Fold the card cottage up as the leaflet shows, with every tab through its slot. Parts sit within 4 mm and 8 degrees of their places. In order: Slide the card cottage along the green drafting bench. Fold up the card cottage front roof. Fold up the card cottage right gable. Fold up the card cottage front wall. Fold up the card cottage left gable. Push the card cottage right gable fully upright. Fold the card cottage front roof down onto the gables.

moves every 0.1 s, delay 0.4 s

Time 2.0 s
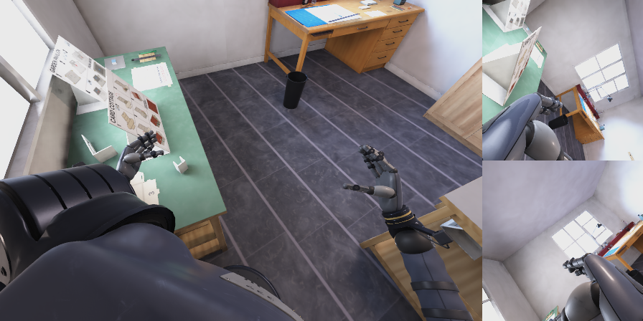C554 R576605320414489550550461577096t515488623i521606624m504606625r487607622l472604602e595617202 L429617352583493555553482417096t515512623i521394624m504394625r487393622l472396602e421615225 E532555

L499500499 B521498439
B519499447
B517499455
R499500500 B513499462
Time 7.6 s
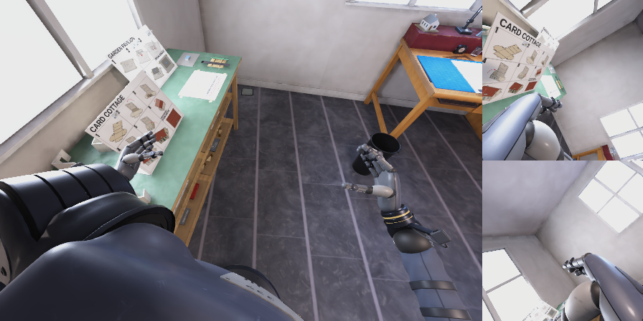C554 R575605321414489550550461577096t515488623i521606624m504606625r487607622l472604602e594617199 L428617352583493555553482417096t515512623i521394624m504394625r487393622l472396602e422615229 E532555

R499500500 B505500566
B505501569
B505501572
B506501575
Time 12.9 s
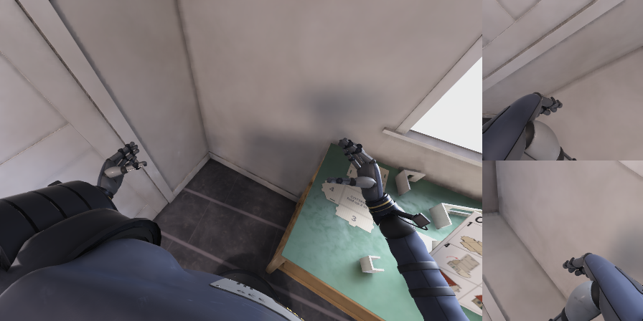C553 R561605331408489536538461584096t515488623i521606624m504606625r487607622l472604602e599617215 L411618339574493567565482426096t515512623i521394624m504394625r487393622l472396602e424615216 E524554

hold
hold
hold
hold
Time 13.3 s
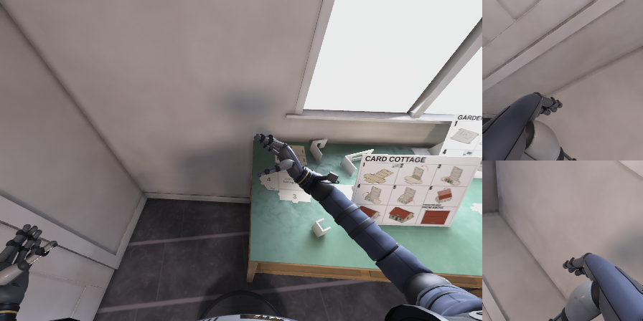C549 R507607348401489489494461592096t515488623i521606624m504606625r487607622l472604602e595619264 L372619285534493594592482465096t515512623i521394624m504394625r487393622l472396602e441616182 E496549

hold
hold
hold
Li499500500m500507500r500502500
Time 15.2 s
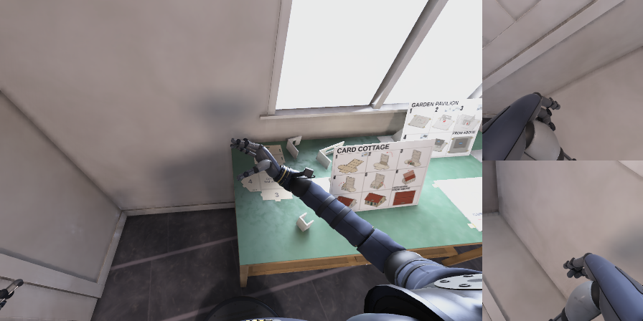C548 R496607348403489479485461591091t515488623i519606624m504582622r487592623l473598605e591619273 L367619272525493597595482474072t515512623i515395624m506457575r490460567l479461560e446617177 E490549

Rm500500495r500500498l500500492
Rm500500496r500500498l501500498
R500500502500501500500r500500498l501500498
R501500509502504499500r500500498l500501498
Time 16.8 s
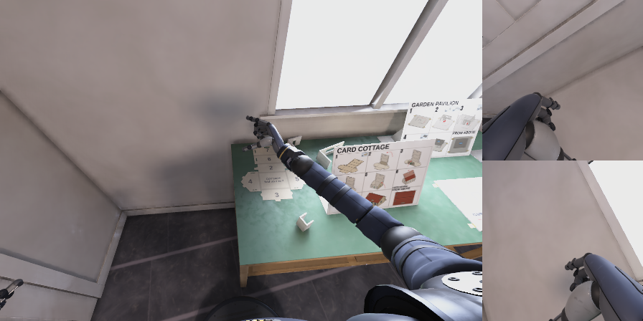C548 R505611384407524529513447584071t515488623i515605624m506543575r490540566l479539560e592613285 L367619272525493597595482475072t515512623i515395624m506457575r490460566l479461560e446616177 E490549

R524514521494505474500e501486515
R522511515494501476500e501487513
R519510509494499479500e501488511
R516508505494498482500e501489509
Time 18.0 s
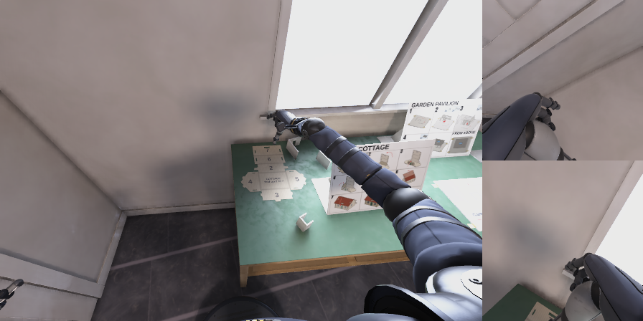C548 R531627407465588532483460590071t515488623i515605624m506543575r490540566l479539560e593597301 L367620272525493597595482474072t515512623i515395624m506457575r490460566l479461560e446617177 E490549

R500501500 L500501500
R500505500e500506500 L500506500e500506500
R500512500e500513500 L500512500e500513499
R500518500e500518500 L500517500e500518499
R500521500e500520500 L500521500e500520501
R500526500e499522499 L500526500e502523503
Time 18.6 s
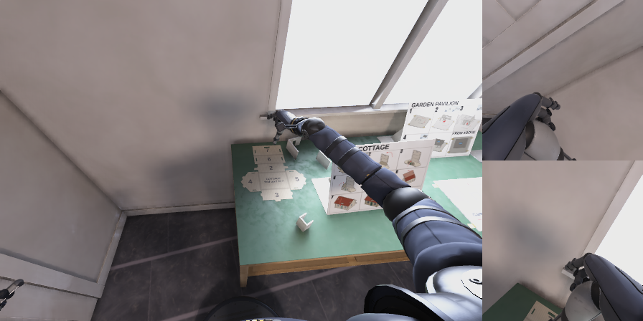C548 R531627408465588532484460590071t515488623i515605624m506543575r490540566l479539560e593597301 L367620272525493597595482474072t515512623i515395624m506457575r490460566l479461560e446617177 E490549

R500524500e499522500 L500524500e501522502
R500521500e500521500 L500520500e500521500
R500520500e500521500 L500521500e500521500
R500522500e500521500 L500522500e500521501
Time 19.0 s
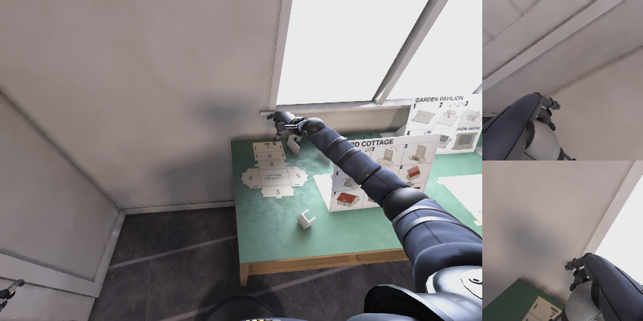C548 R531628408465588532484461590071t515488623i515605624m506543575r490540566l479539560e593596301 L367620272525493597595482474072t515512623i515395624m506457575r490460566l479461560e446616177 E490549

R500520500e500520500 L500520500e500520500
R500519500e500520500 L500519500e500520500
R500518500e500520500 L500519500e500520499
R500520500e500520500 L500519500e500520499
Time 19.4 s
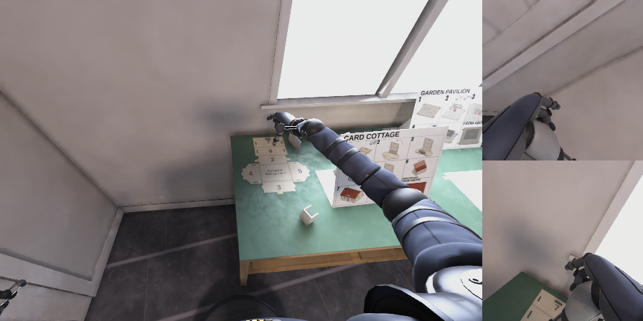C548 R531629408465588532484461590071t515488623i515605624m506543575r490540566l479539560e593597301 L367621272525493597595482475072t515512623i515395624m506457575r490460566l479461560e446616178 E490549

R500520500e500520500 L500520500e500520500
R500520500e500520500 L500520500e500520500
R500519500e500520500 L500519500e500520499
R500519500e500520500 L500519500e500520499
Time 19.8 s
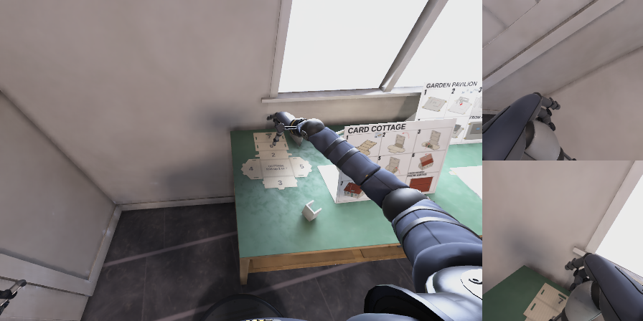C548 R531629408465588532484461590071t515488623i515605624m506543575r490540566l479539560e593597301 L367621272525493597595482475072t515512623i515395624m506457575r490460566l479461560e446616178 E490549

R500520500e500520500 L500520499e500520500
R500520500e500520500 L500521499e500520500
R500519500e500520500 L500519500e499520499
R500515500e501519501 L500515500e498519497
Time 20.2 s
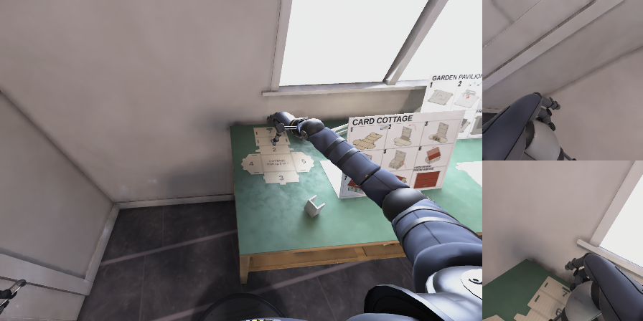C548 R531629408465588532484461590071t515488623i515605624m506543575r490540566l479539560e593597301 L367621272525493597595482474072t515512623i515395624m506457575r490460566l479461560e446616178 E490549

R500510500e502514501 L500510500e498513497
Re501506500
L500501500
hold
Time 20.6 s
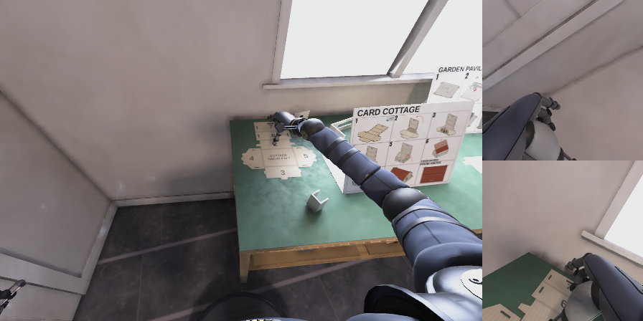C548 R531628408465588532484461590071t515488623i515605624m506543575r490540566l479539560e593597301 L367620272525493597595482474072t515512623i515395624m506457575r490460566l479461560e446616177 E490549

R500501499
hold
Rt500504501i500492501 L502500502t500496501i500508501
R500501500t500512501i500484500 L509499510499503499500t500488501i500516500
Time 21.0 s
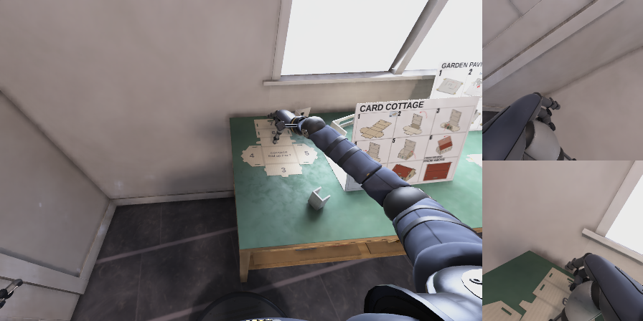C548 R531627408465588532484460590071t515488623i515605624m506543575r490540566l479539560e593597301 L367619272525493597595482475072t515512623i515395624m506457575r490460566l479461560e446617176 E490549

R500502500i500485497 L517498521498507498500i500515497
R500503500t500511499i500486488 L525496531498510497500t500489499i500514488
R500503500t500510494i501488484 L531495536498512497500t500490494i501512484
R500503500t500513486i501491487 L534493537497513497500t500487486i501509487
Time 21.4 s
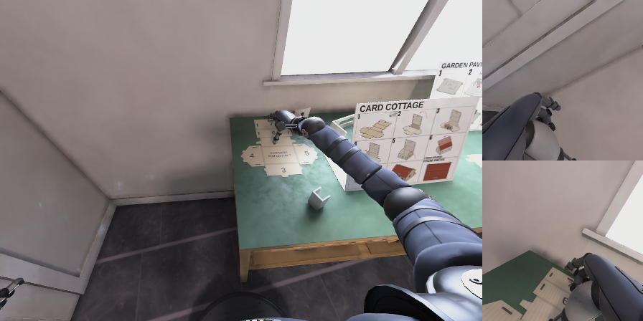C548 R531627407465588532484460590066t515490624i515599625m506543575r490540566l479539560e593597301 L368619273525493597595482474066t515510624i515401625m506457575r490460566l479461560e446617177 E490549

R500503500t500511484i500497494 L535492536496513497500t500489484i500503494
R500503500t501507491i500501499 L536491535496513498500t501493491i500499499
R500503500t500504500i501495499m500500498r500501499l500500499 L537490534496513499500t500496500i501505499m500500498r500500499l500500499e450486500
R500503500t500502498i500499500m500500499r500501500 L539490533495513499500t500498498i500501500m500500499r500499500e451488507
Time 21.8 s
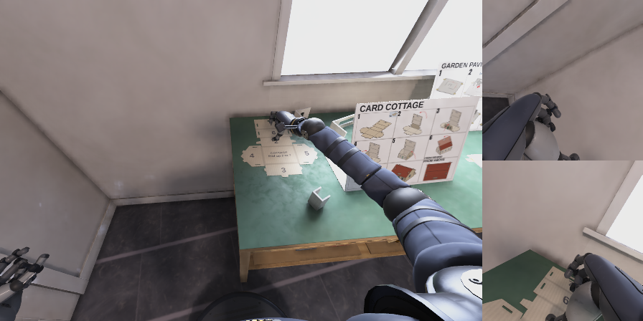C548 R531628407465588532484461590039t515507621i516578610m506543575r490540566l479539560e593597301 L380617286540494592589477460039t515493621i516422610m506457575r490460566l479461560e439615174 E490549

R500503500t499502498i500498499 L540490532495513499500t499498498i500502499r500500499e465500518
R500503500t500506497i500496499m500500498r500500497l501501498 L540488530495513500500t500494497i500504499m500500498r500500498l501500498
R500504500t500498500i500501500m500500501r500499500l501500500 L541488529495513501500t500502500i500499500m500500501r500500501l500500501
R500503500t501498499r500500501l500500501 L541489528494513502500t501502499r500500501l500500501
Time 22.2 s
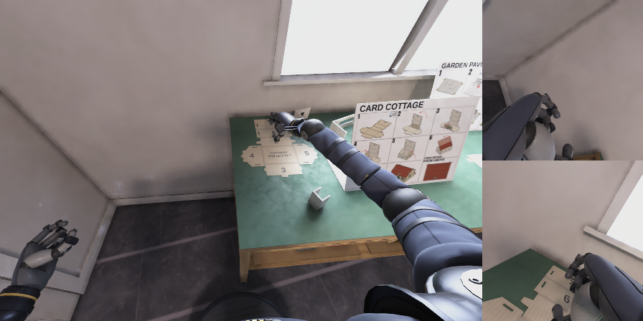C548 R531629408465588532484461590027t516517610i517574607m506544574r490540566l479539559e593598301 L397613301557498582579472445027t516483610i517426607m506457574r490460566l478461559e420610173 E490549

R500503500 L542489527494513502500
R500503500i500502501 L543490526493513503500i500498501
R500503500 L545490525493513505500
R500503500 L546491523493513507500
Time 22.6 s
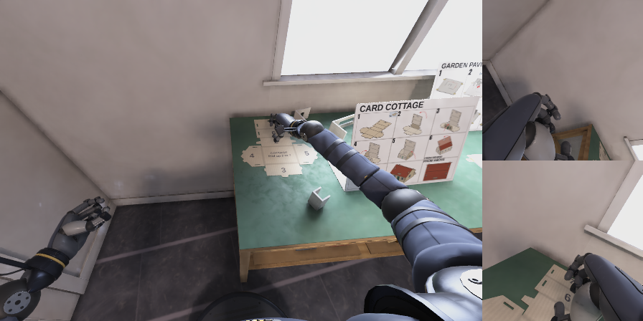C548 R531631408465588532484461590025t516519607i517574607m506543573r490540565l479539559e592598301 L415609314572504570567467433025t516481607i517426607m506457573r490460565l479461559e410614184 E490549

L546493522493513508500
R500502500 L546495521492512510500
R500502500 L545497520492511511500
R500503500 L543500519493510513500
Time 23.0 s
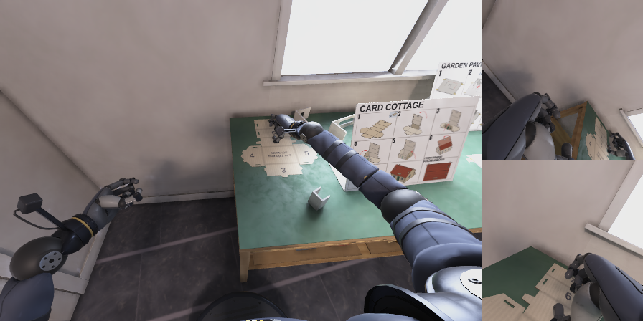C548 R531632408465588532484461590028t517517607i516576608m506543574r490540566l478539560e592599301 L435605324583515554555464425028t517483607i516424608m506457574r490460566l478461559e405621203 E490549

R500502500 L540503517493509515500
R500502500 L535506515494507517500
L530509514496505517500
R500502499 L525512513498503518500
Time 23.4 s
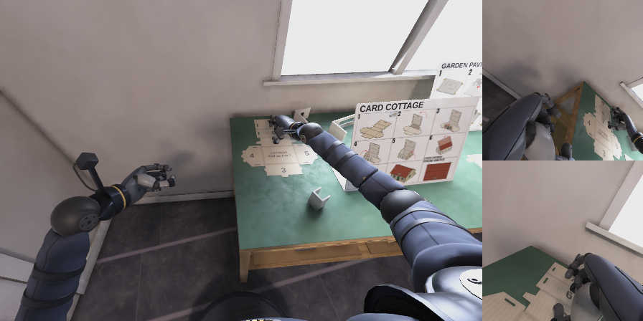C548 R531633408465588532484461590028t517517607i516576608m506543574r490540566l478539560e592599301 L455604333587533536547462420028t517483607i516424608m506457574r490460566l478461559e403624228 E490549

L522513513499501518500
R500501500 L517513512501499518500
R500501500 L514513512503498518500
R500502500 L511513512505497518500
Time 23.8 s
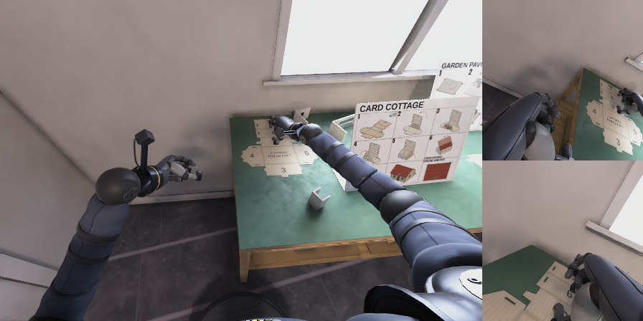C548 R531634408465588532484461590028t517517607i516576608m506543574r490540566l478539560e592599300 L470608339579556525548468418028t517483606i516424608m506457574r490460566l478461559e407622249 E490549

L509511511506495517500
R500501500 L506509509509494515500
R500501500 L505508508511494513500
L504510507512494512500
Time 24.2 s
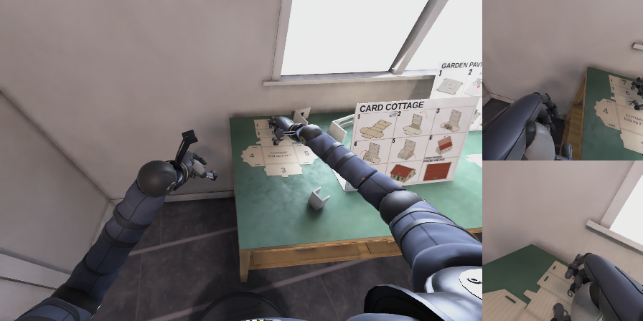C548 R531635407465588532484461590028t517517607i516576608m506543574r490540566l478539560e592600300 L476615344561575528556485419028t517483606i516424608m506457574r490460566l478461559e413621261 E490549

R499501499 L504513507512494512500e506503499
R500502500 L504518506511494511500e505503497
L503522505509495509500
R500501500 L502521503505497505500
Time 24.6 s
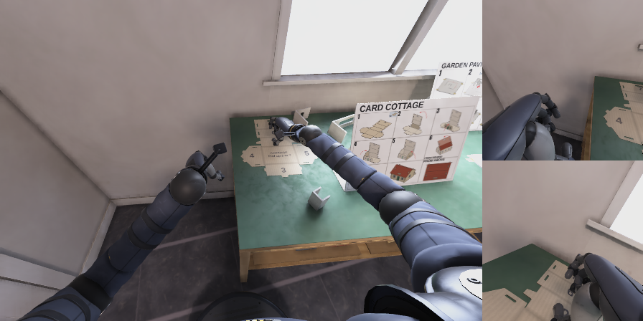C548 R531635408465588532484461590028t517517607i516576608m506543574r490540566l478539560e591600300 L478619349540581543564509423028t517483606i516424608m506457574r490460566l478461559e418621264 E490549

L501516501502499502500
L500509500501500501500
R500500500
hold
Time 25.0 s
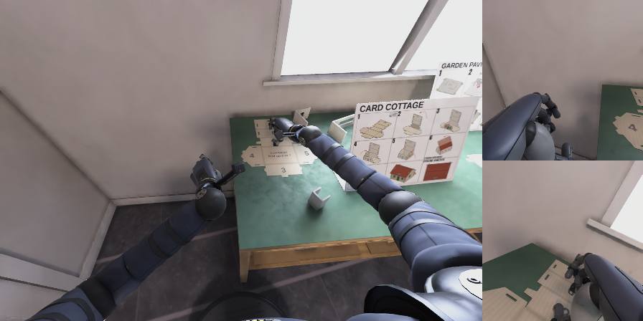C548 R531636408465588532484461590028t517517607i516576608m506543574r490540566l478539560e591600300 L479627352524578557566530431028t517483606i516424608m506457574r490460566l478461559e421623262 E490549

hold
R500507500499500503500
R500514501498499505500
R500516501498499506500
R500512501498500505500
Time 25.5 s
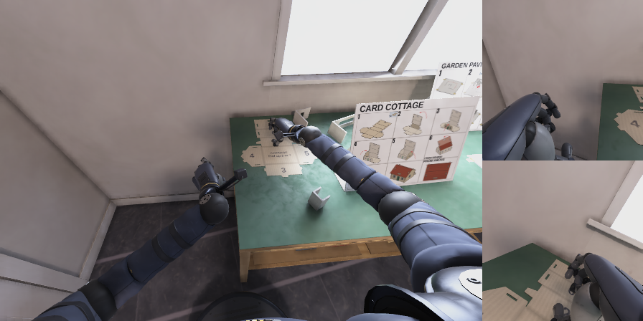C548 R531636408465588532484461590028t517517607i516576608m506543574r490540566l478539560e591600300 L479631352523578558566531432028t517483606i516424608m506457574r490460566l478461559e422623260 E490549

R500510500498500504500
R500508499499500503500
R497505496500500502500
R494505491
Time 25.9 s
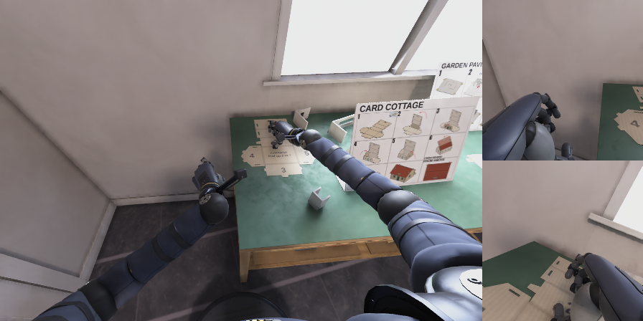C548 R531641408460586530485461591028t517517606i516576608m506543574r490540566l478539560e591600301 L479631352523578558566531432028t517483606i516424608m506457574r490460566l478461559e422623260 E490549

R491505487500499500500
R488505483500498500500
R485505478500498500500t499498500
R481505473500497500500
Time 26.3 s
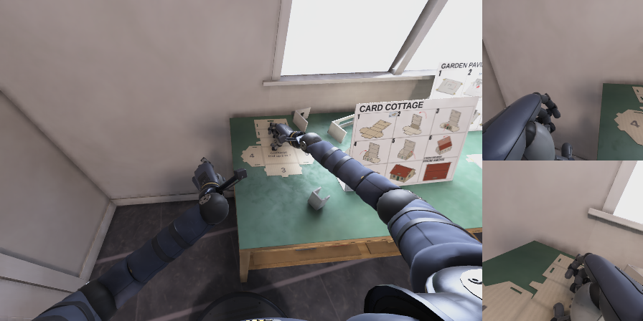C548 R530643408455585529487462592027t516518606i516576608m506543574r490540566l478539560e590600301 L479630353523578558566531432028t517483606i516424608m506457574r490460566l478461559e422623261 E490549

R478505468500497500500
R476505465500497500500
R475505464500496500500t500497501
R475505465501496500500
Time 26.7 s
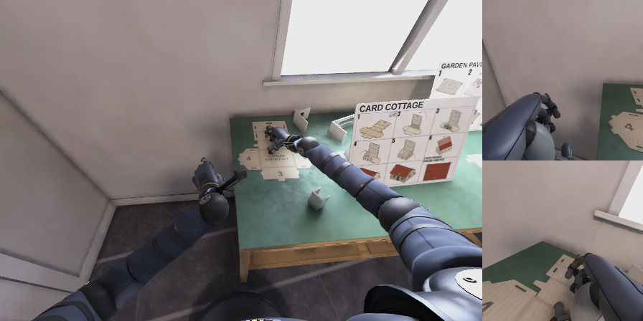C548 R526643401455585527485463591026t516519606i516576608m506543574r490540566l478539560e591603297 L479631352523578558566531432028t517483606i516424608m506457574r490460566l478461559e422623261 E490549

R476505467501497500500t500496501
R479506470500497500500t500496500
R483506475
R486505480500498500500
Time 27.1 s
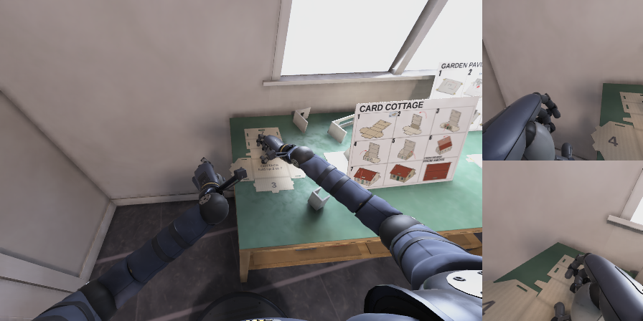C548 R516643387453585525480463591026t516519606i516576608m506543574r490540566l478539560e592610289 L479631353523578558566531432028t517483606i516424608m506457574r490460566l478461559e422623261 E490549

R489505485
R492504489
R495500492
R498495498 L501500500
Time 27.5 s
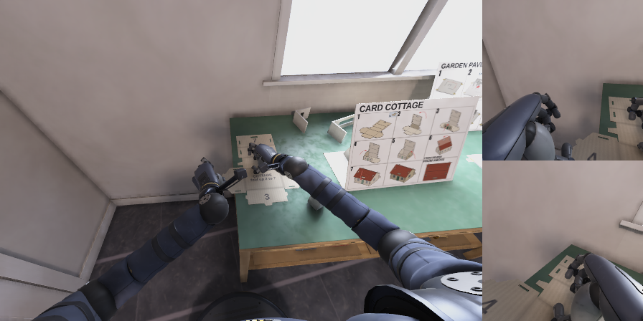C548 R507643375453585523476463590027t516518607i516576608m506543574r490540566l478539560e590615283 L479630353523578558566531432028t517483606i516424608m506457574r490460566l478461559e422623261 E490549

R499489507 L505502502
R500486515500499499500t501501499 L509505503
R502491525497498494500 L513507505
R505495534494499489500t500502500 L515509505
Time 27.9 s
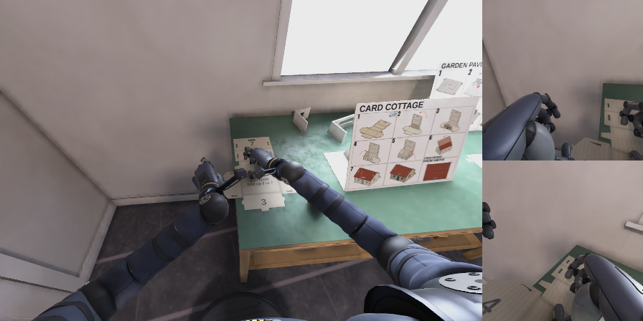C548 R504643370453585522475463590028t516516607i516576608m506543574r490540566l478539560e589617280 L479631352523578558566531432028t517483606i516424608m506457574r490460566l478461559e422623261 E490549

R507499537492499486500t500501500 L516509506
R507501536492498484500 L516509505e513499507
R507502534492498484500 L514507504
R507503533492498484500 L512506504
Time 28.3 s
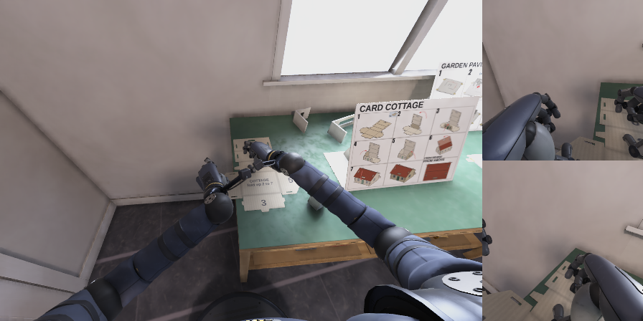C548 R504639376455587520472466590028t516517607i516576608m506543574r490540566l478539560e588613287 L482632354523578558566531432028t517483606i516424608m506457574r490460566l478461559e425624262 E490549

R507504534492498485500 L510505504
R506504533492499485500 L508504503
R506504530493499486500 L507504502500499500500
R505503525494499488500 L506503501
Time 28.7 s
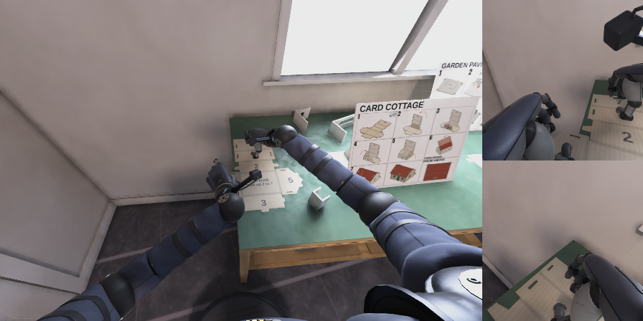C548 R508639391476597507465484592027t516517607i516576608m506543574r490540566l478539560e580603304 L489636356523578558566531432028t517483606i516424608m506457574r490460566l478461559e430624264 E490549

R503501514497500493500
R501500504500500497500 L501500500
hold
R501500500
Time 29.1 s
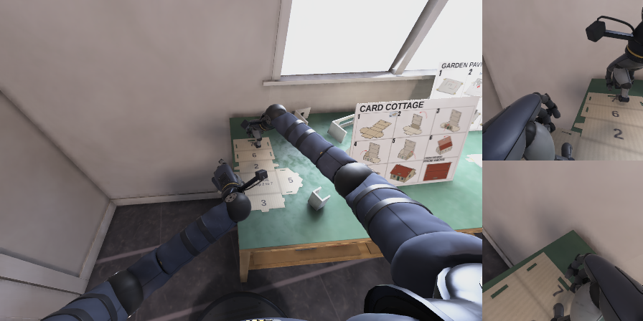C548 R512641405497600495461504592027t516517607i516576608m506543574r490540566l478539560e565591317 L493638357523578558567531432028t517483606i516424608m506457574r490460566l478461559e435624265 E490549

R501501501 L500501500
R500506502500499500500 L501506501500499500500
R499509502500498500500 L502511502500498500500
R500510502500498500500 L503512502
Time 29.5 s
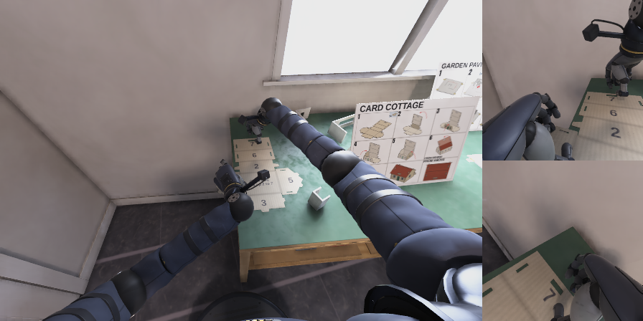C548 R512642408504600492460509591027t516517607i516576608m506543574r490540566l478539560e558587320 L494638357522578558567531432028t517483606i516424608m506457574r490460566l478461559e436624265 E490549

R500508503500498500500 L503510501500499500500
R500508501 L503507500500499500500
R500507499 L502506500500499500500
R500506496 L501506500500499500500t499500500
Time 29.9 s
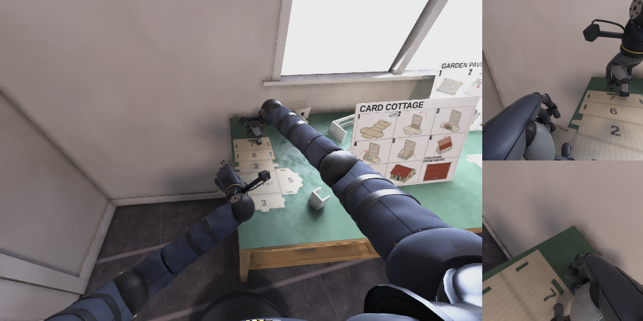C548 R513644409504600492459509591027t516517607i516576608m506543574r490540566l478539560e557587320 L494641358521578559568531434028t517483606i516424608m506457574r490460566l478461559e437624265 E490549

R501506494
R502506493
R502505493
R502504495i500499501 L500505501
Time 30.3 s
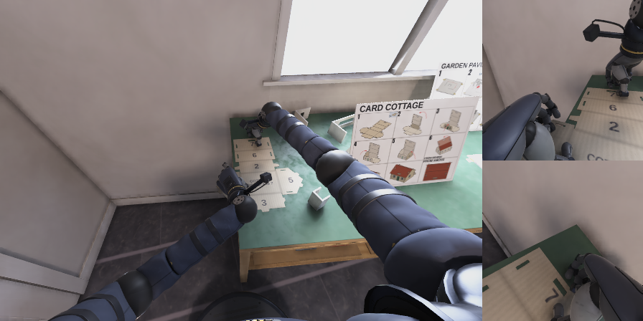C548 R513646410504600492458509590027t516517607i516576607m506543574r490540566l478539560e555587321 L495643358521578559569531434027t517482606i516424608m506457574r490460566l478461559e439624265 E490549

R501503497i500497501
R501501498495499498500 Lt498502501
R501498499492499496500i501495500
R500495500490500495500i501494500 Lt498502500
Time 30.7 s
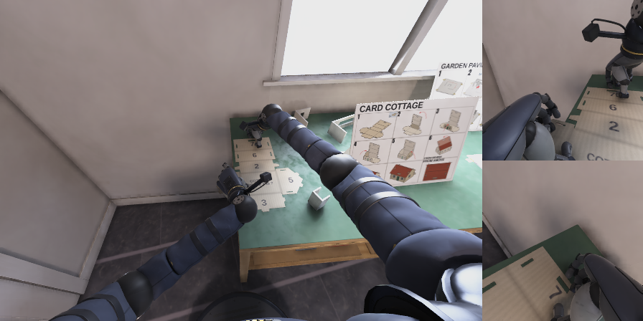C548 R513647408504600493458508590028t516517607i516579607m506543574r490540566l478539560e558589320 L496644359522578559569531434026t517482606i516424608m506457574r490460566l478461559e439624265 E490549

R499491500489500495500i501493499
R499487498491500496500i501493499
R499484497494500497500i501492498
R500482495496499498500
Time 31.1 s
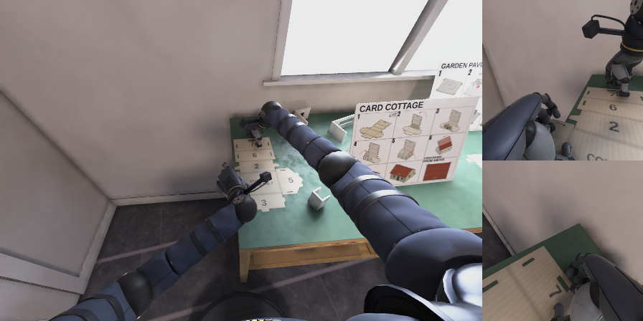C548 R513646407506599488457514589029t516517607i515580608m506543574r490540566l478539560e556587321 L495643359522578559569530434027t517482607i516424608m506457574r490460566l478461559e439624265 E490549

R500480494i501491498
R501478492500500500500i501492498
R501478490502500501500i501492498e530507498 Lt499500500
R502477487502500502500
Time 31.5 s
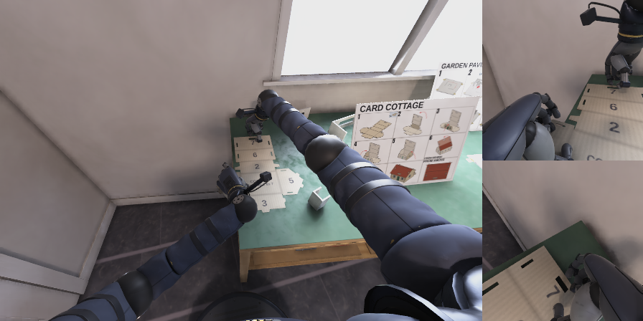C548 R513640407511596476459526587029t516517607i516579609m506543574r490540566l478539560e547577324 L496643358522578559569530434028t516484607i516424608m506457574r490460566l478461559e439624265 E490549

R502476485503500502500i501497499 Lt499499500
R502476484504500502500
R502478483505499503500i500501500
R503479482505499503500 Lt499499499
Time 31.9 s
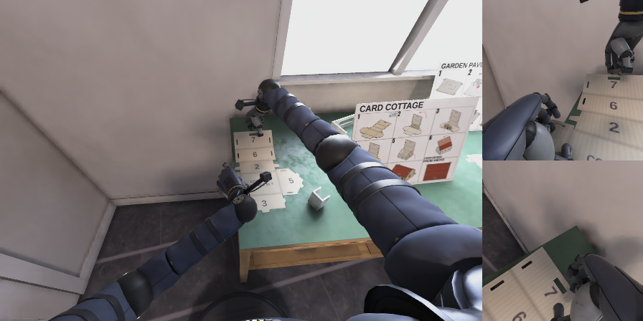C548 R513630404511597477459525588026t516518607i516574607m506543574r490540566l478539560e555578324 L496643358522578559569530434028t516484607i516424608m506457574r490460566l478461559e439624265 E490549

R503480481505500503500i499502501
R502480480506500503500i499502501
R502482478506500503500
R503484477505498503500i500501500
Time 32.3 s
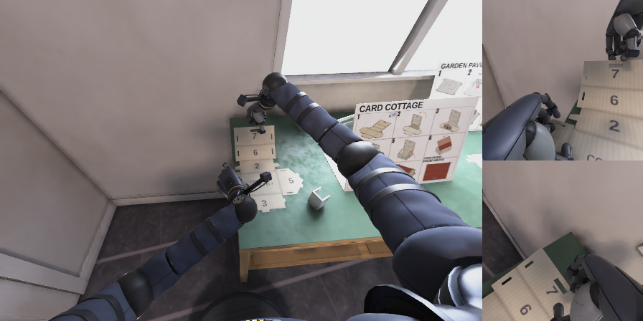C548 R514620398508598484458518589025t516518607i517572606m506543574r490540566l478539560e568582322 L496644358522578559569530434028t516483607i516424608m506457574r490460566l478461559e439624265 E490549

R504485477505496503500i500501500
R504487475505494503500
R504489474505493504500e526501486
R504491473504493503500
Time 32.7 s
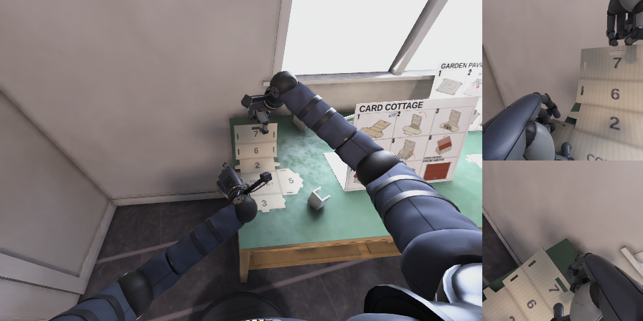C548 R514611389504600494457507590026t516518607i516575607m506543574r490540566l478539560e579585317 L496644358522578559569530434027t516482606i516424608m506457574r490460566l478461559e439624265 E490549

R505492471503493502500
R505494471503493503500
R505497471503493503500 Lt499501500
R505499471503492503500
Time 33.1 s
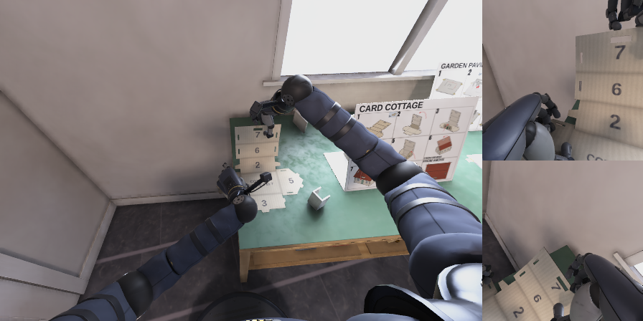C548 R516605378499600503450497587027t516518607i516576608m506543574r490540566l478539560e589586312 L496644358522578559569530434027t516482606i516424608m506457574r490460566l478461559e439624265 E490549

R505501471503491503500
R505503472502491502500
R504504473501491502500
R504506473500491501500
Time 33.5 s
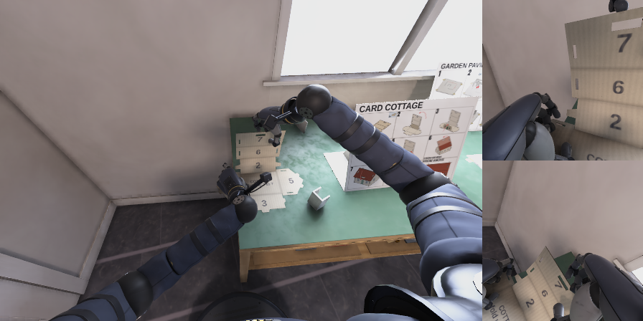C548 R518602365495600508442490581027t516518607i516576608m506543574r490540566l478539560e599587305 L496644358522578559569530434027t516482606i516424608m506457574r490460566l478461559e439624265 E490549

R504508474500492500500 L500505501501500501500
R504509476500494500500 L501505502501504501500
R503509480499496500500 L502505503501509501500e486498504
R502506489499497500500 L503505504501511501500
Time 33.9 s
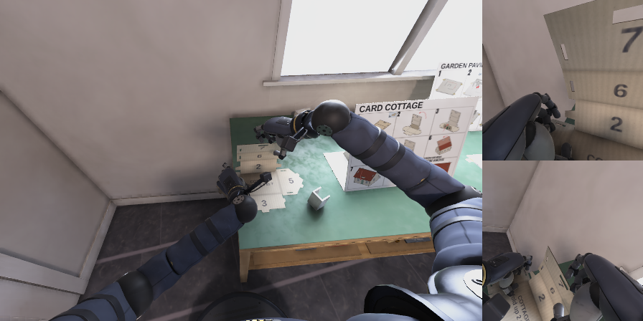C548 R519602352490599511432485572027t516518607i516576608m506543574r490540566l478539560e608587296 L496644359522578559569530434028t516483606i516424608m506457574r490460566l478461559e439624265 E490549

R500503497 L503505504500511501500
L503505504500511501500t498500500
L503505503501511501500
L501505502501507501500
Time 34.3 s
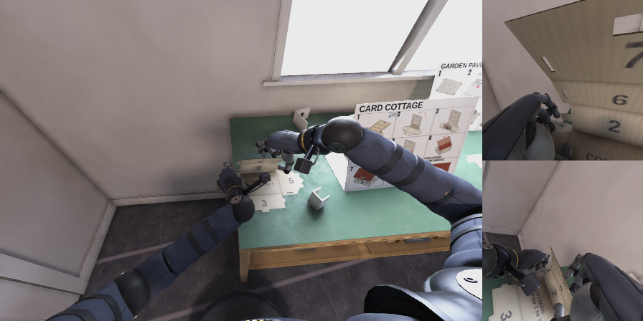C548 R521606342489599511426484565027t516518607i516576608m506543574r490540566l478539560e615585289 L496644359526578557565530430028t516483606i516424608m506457574r490460566l478461559e436624265 E490549

hold
hold
hold
hold
